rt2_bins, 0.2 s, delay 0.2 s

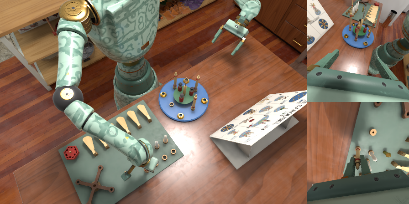R 534 -433 873, 0 0 -100, -97 -26 0, 16. L 454 255 945, -6 -77 -63, -100 9 0, 110. Base. Camera 716 -517 1765, -35 33 -88, 75 66 -5

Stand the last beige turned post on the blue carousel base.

0 128 128 131 128 128 128 255 128 128 128 128 128 128 0 128 128 128
